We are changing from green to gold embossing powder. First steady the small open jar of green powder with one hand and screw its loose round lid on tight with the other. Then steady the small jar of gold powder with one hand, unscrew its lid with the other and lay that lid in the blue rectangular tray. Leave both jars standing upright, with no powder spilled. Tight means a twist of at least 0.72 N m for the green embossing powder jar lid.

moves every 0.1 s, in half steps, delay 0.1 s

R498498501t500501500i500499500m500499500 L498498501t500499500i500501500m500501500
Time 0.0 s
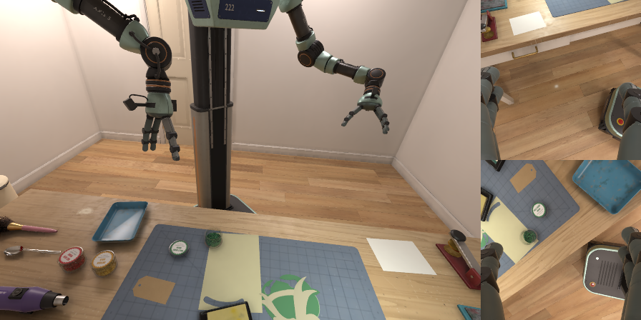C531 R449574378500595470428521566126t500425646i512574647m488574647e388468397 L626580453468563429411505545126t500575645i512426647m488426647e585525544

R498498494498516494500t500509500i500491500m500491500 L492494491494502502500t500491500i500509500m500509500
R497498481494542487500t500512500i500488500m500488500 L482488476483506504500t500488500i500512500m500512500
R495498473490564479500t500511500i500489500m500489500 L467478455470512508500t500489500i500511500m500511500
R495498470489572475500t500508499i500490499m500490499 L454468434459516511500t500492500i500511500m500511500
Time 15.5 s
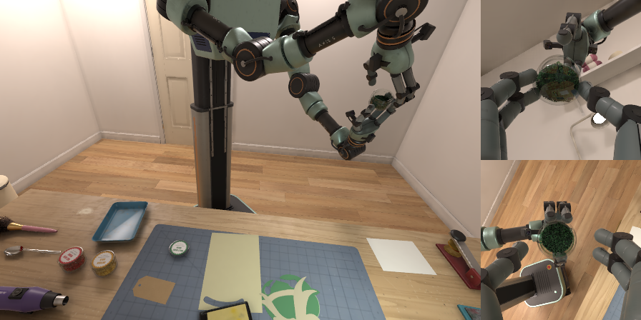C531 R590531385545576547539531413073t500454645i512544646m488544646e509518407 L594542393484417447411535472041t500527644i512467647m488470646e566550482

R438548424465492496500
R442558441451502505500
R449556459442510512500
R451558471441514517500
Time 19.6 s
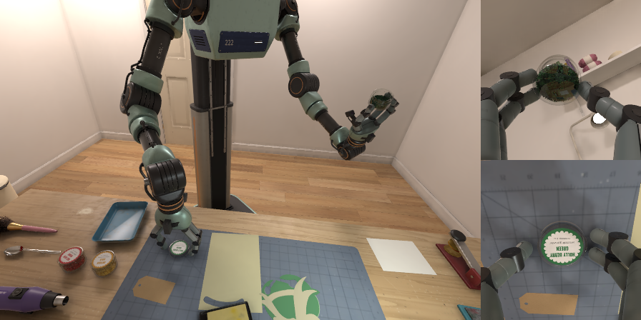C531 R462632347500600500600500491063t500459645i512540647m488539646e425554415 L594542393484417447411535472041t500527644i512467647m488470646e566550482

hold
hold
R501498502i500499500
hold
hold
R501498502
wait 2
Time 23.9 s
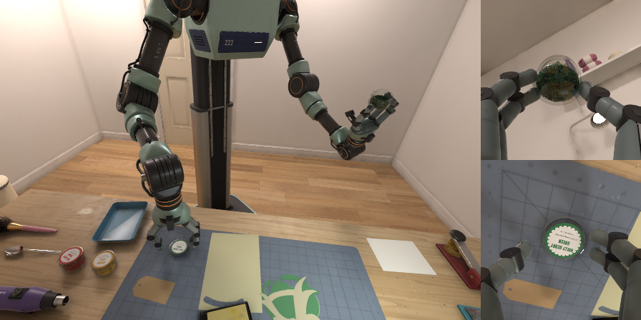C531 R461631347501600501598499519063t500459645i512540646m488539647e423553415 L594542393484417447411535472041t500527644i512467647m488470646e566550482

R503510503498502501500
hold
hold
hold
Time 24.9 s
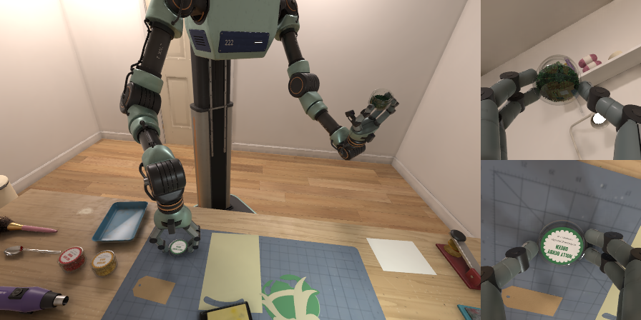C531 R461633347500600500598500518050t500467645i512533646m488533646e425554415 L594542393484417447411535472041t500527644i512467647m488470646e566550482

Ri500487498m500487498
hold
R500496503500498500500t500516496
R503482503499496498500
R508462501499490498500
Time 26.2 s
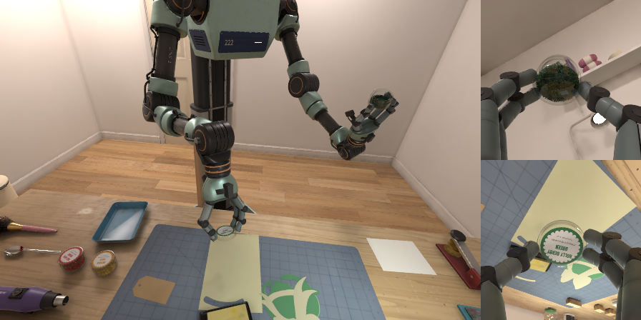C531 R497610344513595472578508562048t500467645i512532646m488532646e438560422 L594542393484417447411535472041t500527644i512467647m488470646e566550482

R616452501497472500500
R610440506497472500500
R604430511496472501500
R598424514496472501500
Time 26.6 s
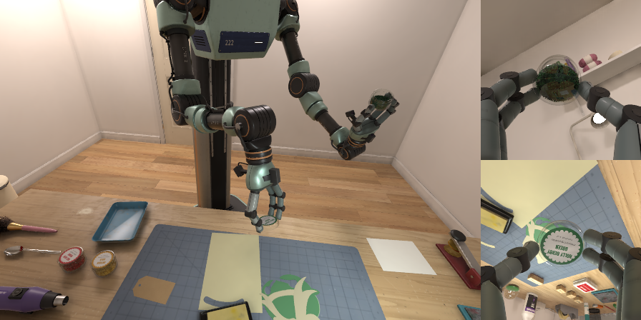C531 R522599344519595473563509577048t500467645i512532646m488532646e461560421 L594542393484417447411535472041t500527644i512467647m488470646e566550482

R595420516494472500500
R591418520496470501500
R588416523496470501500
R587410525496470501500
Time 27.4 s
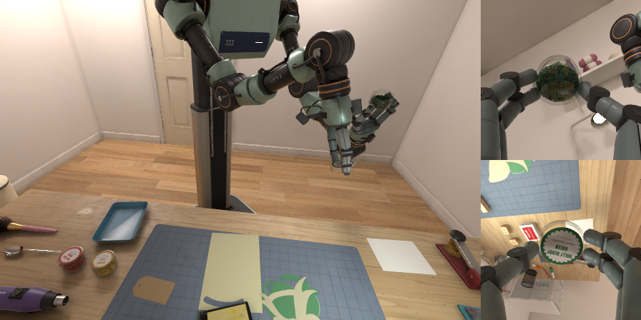C531 R561562354530593480520514597048t500467645i512532646m488532646e495544419 L594542393484417447411535472041t500527644i512467647m488470646e566550482

R559408539519448494500
R550416537530442492500
R537432531539446488500
R530440529545450482500
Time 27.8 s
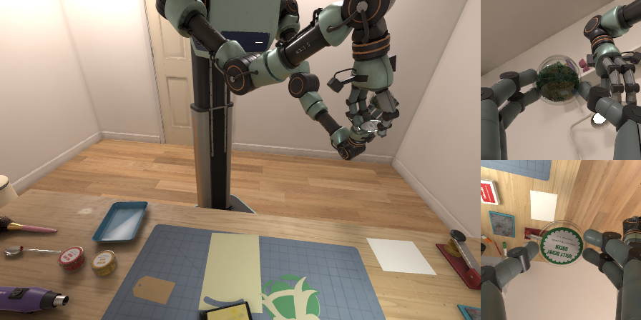C531 R573545362536593504485501599048t500467645i512532646m488532646e504529409 L594542393484417447411535472041t500527644i512467647m488470646e566550482

R532438538541452481500
R537436553531454481500
R541448567516458481500
R541468573502462480500
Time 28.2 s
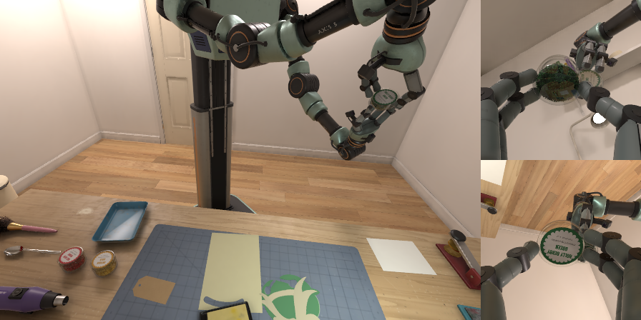C531 R583530372537580547445478581048t500467645i512532646m488532646e506510398 L594542393484417447411535472041t500527644i512467647m488470646e566550482

R535488565493470485500
R524502550489478491500
R513512531489490496500
R506514519490498501500
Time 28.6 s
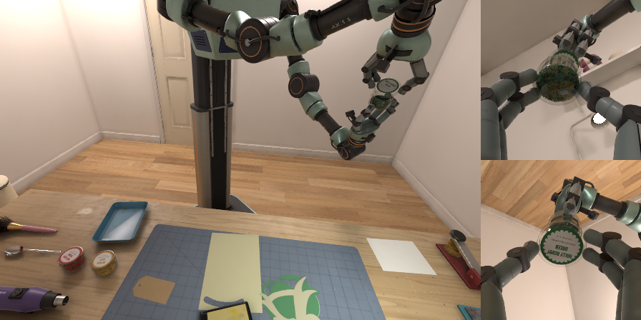C531 R590528385534580550428488568048t500467645i512532646m488532646e512507403 L594542393484417447411535472041t500527644i512467647m488470646e566550482

R499508508494500502500
hold
hold
R497498503
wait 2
R494498502
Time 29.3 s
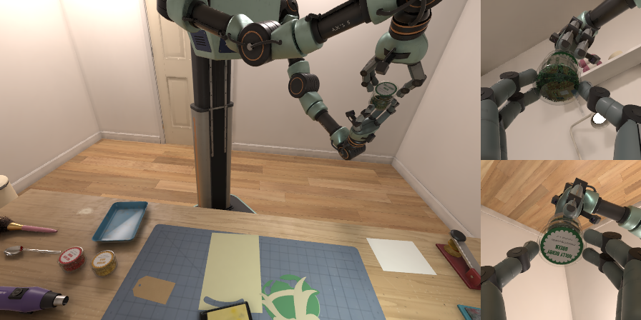C531 R591530386533582547428489569048t500467645i512532646m488532646e513509406 L594542393484417447411535472041t500527644i512467647m488470646e566550482

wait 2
R497498503
hold
R500504506
R503516513498500501500
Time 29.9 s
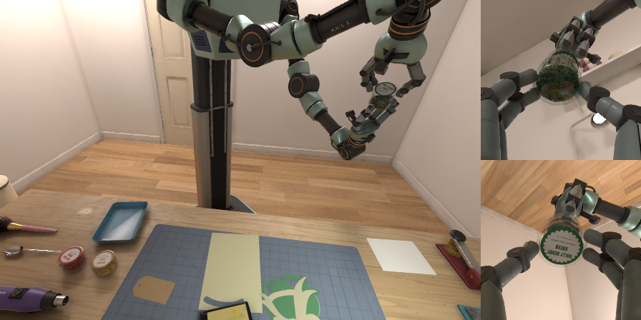C531 R590530386533582547428489569048t500467645i512532646m488532646e513510406 L594542393484417447411535472041t500527644i512467647m488470646e566550482

R507518515
R508510512
R508504509500502503500
R509498508499506508500
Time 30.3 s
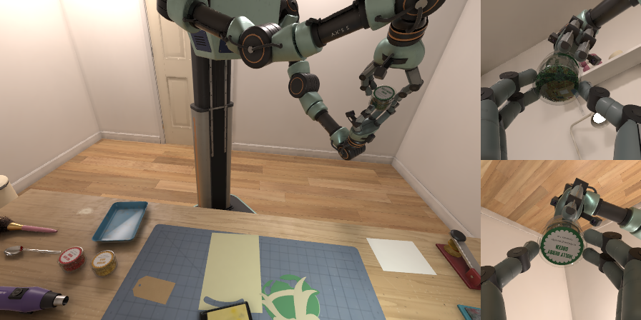C531 R592533388532582547428489568048t500467645i512533646m488532646e514511408 L595543393484417447411535472041t500527644i512467646m488470646e566550482

R510494505499510517500
R508496506498514523500
R505498506499520524500
R500498503503524521500
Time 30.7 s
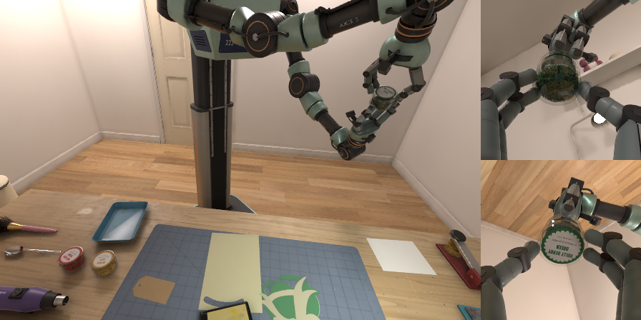C531 R593533389525586545434481573048t500468645i512533646m488533646e516503408 L595542393485417447410534472041t500527644i512467647m488470646e566550482

R496498501504528517500
R496500501506532516500
R494502502508540519500
R495500504511552525500
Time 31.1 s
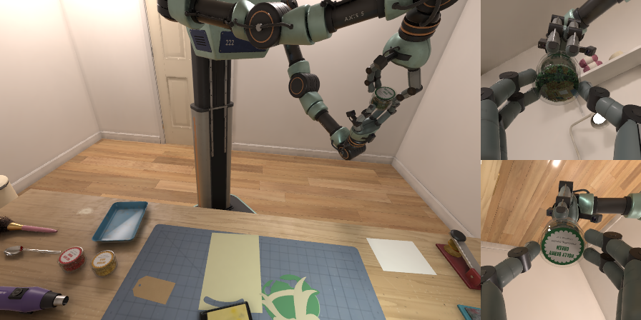C531 R593534389520588544452470583048t500468645i512533646m488533646e517499408 L595542393485417447410534473041t500527644i512466647m488470646e566550482

R497500503511552525500
R500500503508540519500i500487498m500484497
R500500500506530513500
R500500500505528512500
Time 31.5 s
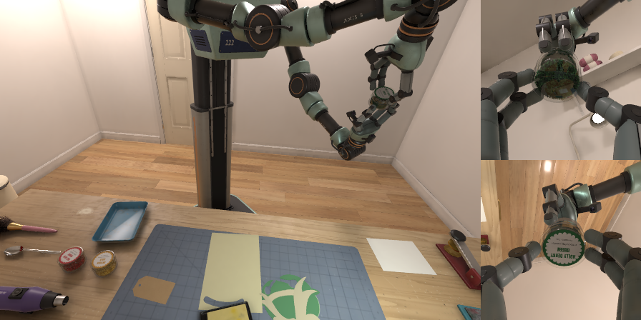C531 R593534389520588544485458590048t500469645i512533646m488534646e517500408 L595543393485417447410533473038t500525644i512465647m488474645e566550482

R500500500505530512500
R500502500503528513500
R501502502505526512500t500509498m500487498 Li500531491m500520494
R500502500505530512500
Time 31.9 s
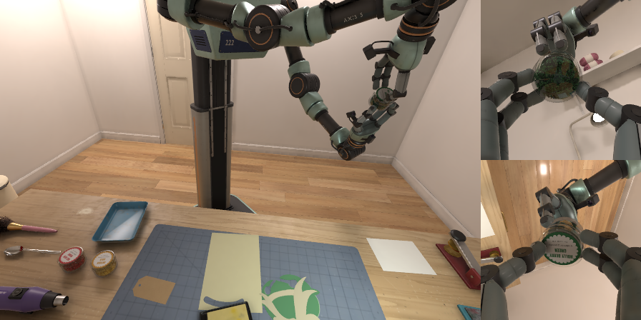C531 R592533389520588544504454589038t500475643i512528645m488532646e517500408 L595543393486417446410533473037t500525644i512465647m488475644e566550482

R502502499507544518500i500493499
R500502497511560528500
R499504498513568534500t500491503i500503503m500498501
R499506498514572535500i500506504
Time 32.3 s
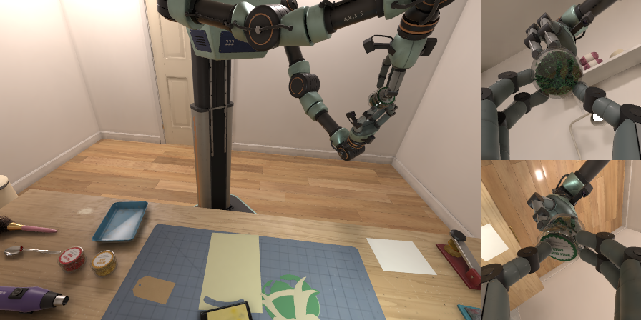C531 R592533389520587544536451580027t500482642i512523643m488528646e517500408 L595544393486417446410534472032t500521642i512465647m488479643e566550482

R495498504497480490500t500489504i500507504 L500496503500500500500t500476490i500531491m500517495
R494498505489450475500t500492502m500498500
Rt500497501
Rt500500499i500498500m500497499 Lt500478490i500532490m500506499
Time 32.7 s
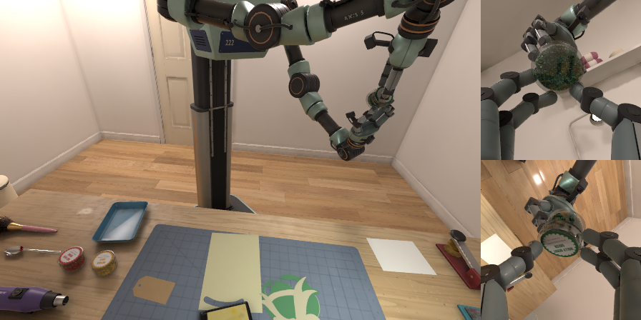C531 R593532389520587545541451577044t500470646i512532648m488530647e517500408 L595544393486417446410534473020t500517642i512467647m488492640e566550482

Li500533490
Rt500501500i500497499m500496499 Lt500479491i500532491m500501501
Rt500501500i500496499 Lt500480492i500532491m500499501
Ri500495498 Lt500483494i500530492m500497502
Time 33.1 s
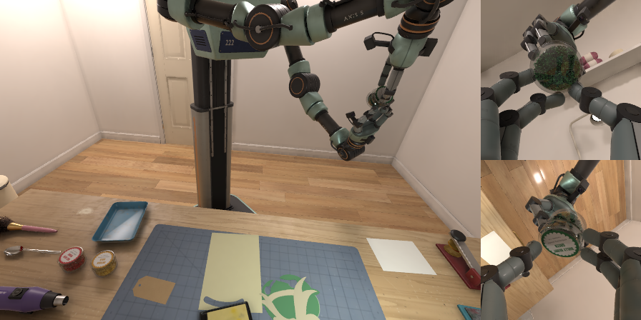C531 R593532389521587544540451578043t500470645i512532648m488530647e517500408 L595544393485417446410534473017t500516642i512466647m488498639e566550482

Rm500495499
Ri500495499 Lt500486495i500527493m500496502
Ri500495499 Lt500488496i500524494m500495502
Lt500490497i500521495m500494502
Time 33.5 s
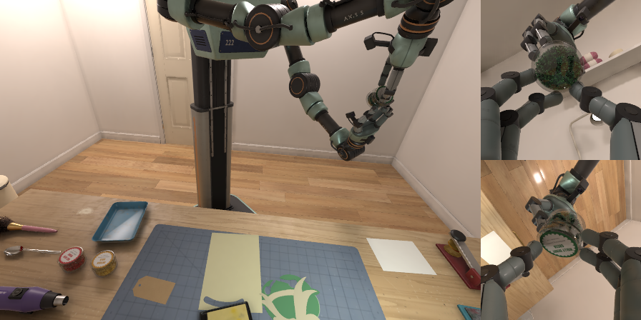C531 R593532389521587544540451578041t500471645i512530647m488529646e517500408 L595544393485417446410534473020t500518643i512467647m488495641e566550482

Ri500495499 Lt500492498i500519496m500494502
Lt500493498i500517497m500494502
Ri500495499m500496500 Lt500494498i500515497m500495502
Lt500494498i500514497m500496501
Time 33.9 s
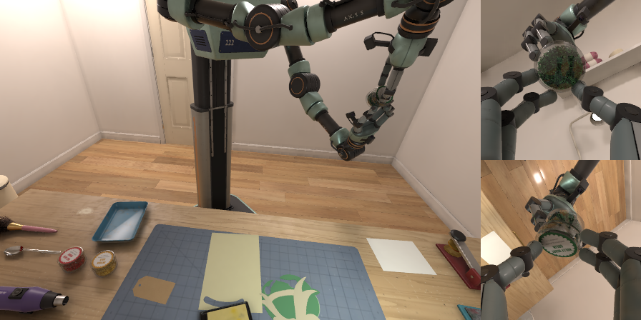C531 R593532389521587544540451578041t500471645i512529646m488528646e517500408 L595544393485417446410534473025t500521645i512469648m488488644e566550482

Lt500495498i500512497m500497501
Li500511498
Ri500496500m500498500 Lt500490497i500512497m500501500
L497496503t500485496i500515497m500504499
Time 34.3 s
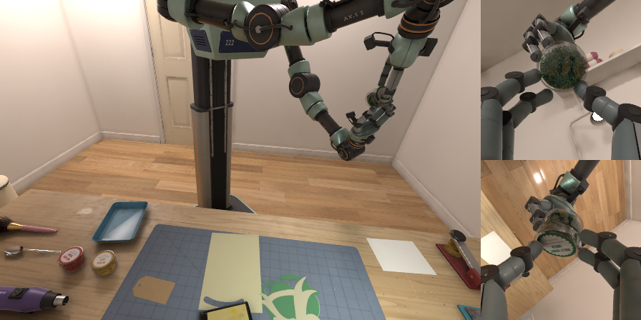C531 R593532389521587544540451578039t500471645i512528646m488527647e517500408 L595544393485417446410534473029t500523645i512471647m488484645e566550482

Rm500499500 Lt500483494i500516496m500505498
Lt500485495i500517495
Lt500489497i500516496m500501500
Lt500491498i500515497m500497501
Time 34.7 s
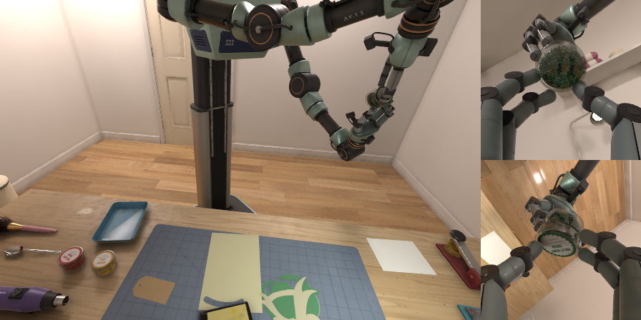C531 R593532389521587544540451578040t500471645i512528647m488527647e517500408 L595544393485417446410534473025t500521645i512470648m488488643e567550482

Rm500499500 Lt500493498i500513497
Lt500494498i500512497m500496501
Lt500495499i500511498m500496502
Rm500500499 Lt500495499i500510498m500496501
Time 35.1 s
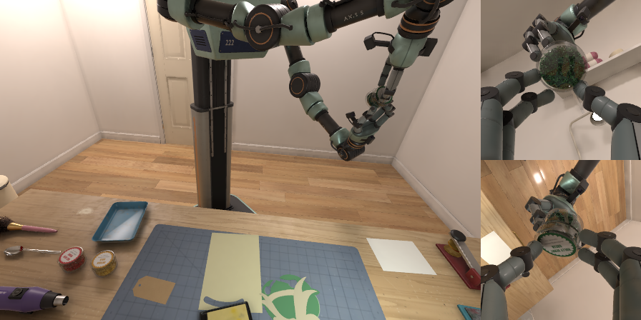C531 R593532389521587544540451578040t500471645i512528647m488527647e517500408 L595544393485417446410534473027t500523645i512471648m488486644e567549482

Lt500495499i500509498m500497501
Lt500495499i500507499
hold
Ri500497500 Lm500499500
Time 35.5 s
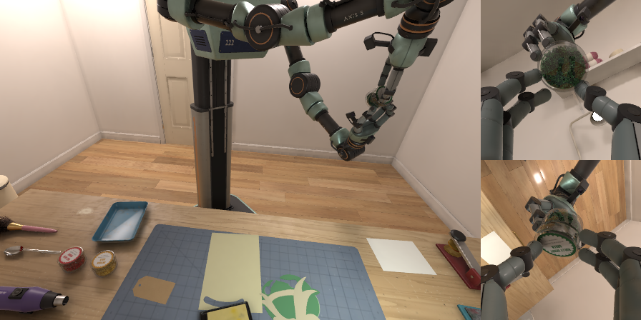C531 R593532389520587544540451578040t500471645i512528647m488527646e517500408 L595544393485417446410534473030t500524646i512472648m488482646e567549482

Rm500500501
hold
hold
hold
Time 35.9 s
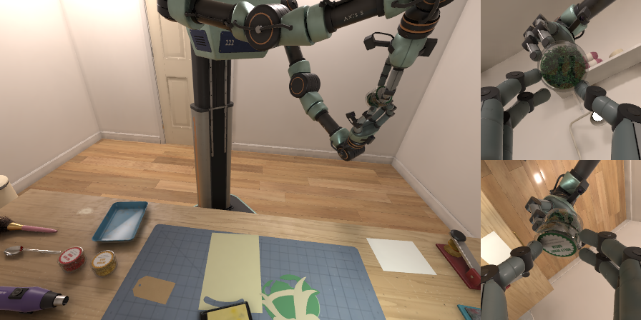C531 R593532389520587544540451578040t500471645i512528647m488528647e517500408 L595544393485417446410534473031t500524646i512471648m488481646e567549482

Ri500496499
hold
hold
hold
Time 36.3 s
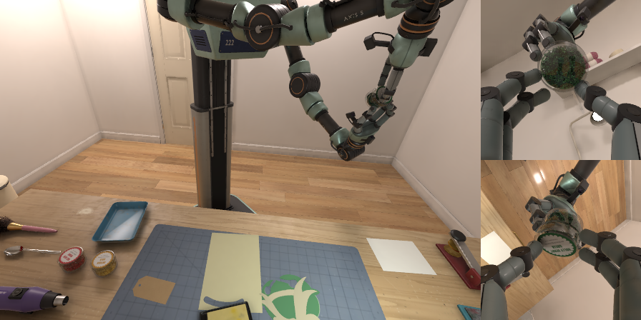C531 R593532389520587544540451578040t500471645i512528647m488528647e517500408 L595544393486417446410534473031t500524646i512471648m488481646e567549482

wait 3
Rt500498500i500499500m500502500
Rm500503499
Ri500500499
Ri500499500m500501500
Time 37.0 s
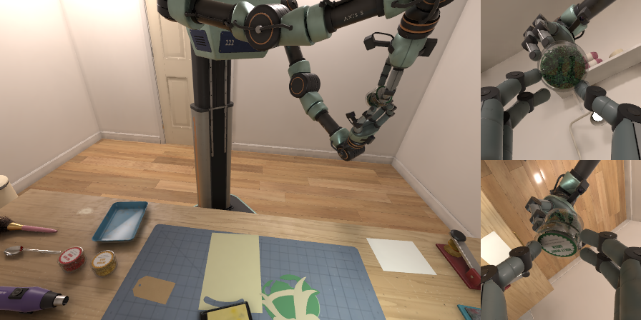C531 R592532389520587544540451578043t500469645i512529647m488530646e517500408 L595544393486417446410534473031t500524646i512471648m488481646e567549482

Ri500499500
hold
hold
hold
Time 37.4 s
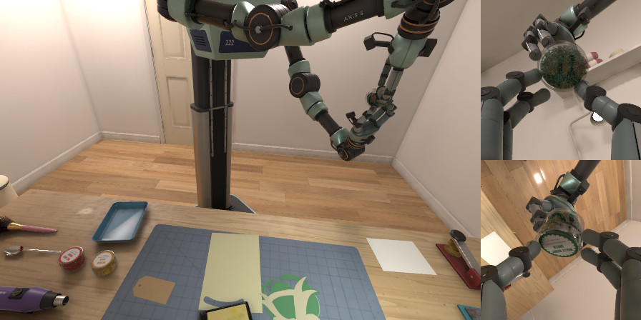C531 R592532389520587544540451577044t500469645i512530647m488530647e517500408 L595544393486417446410534473031t500524646i512471648m488481646e567549482

hold
hold
Rt500497500i500501500m500502500
Ri500502500
Rt500498500
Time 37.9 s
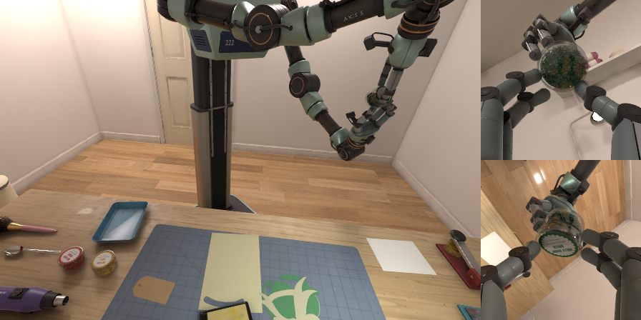C531 R592532389520587544540451577045t500468645i512530647m488531647e517500408 L595544393486417446410534473031t500524646i512471648m488481646e566549482

Ri500501500
hold
hold
hold
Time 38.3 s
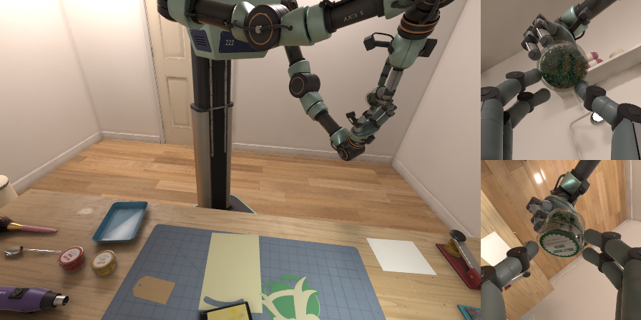C531 R592533389520587544540451577049t500467645i512532647m488532647e517501408 L595544393486417446410534473031t500524646i512471648m488481646e566550482

hold
Rt500496500i500504500m500504500
Ri500505500
Rt500497500i500504500
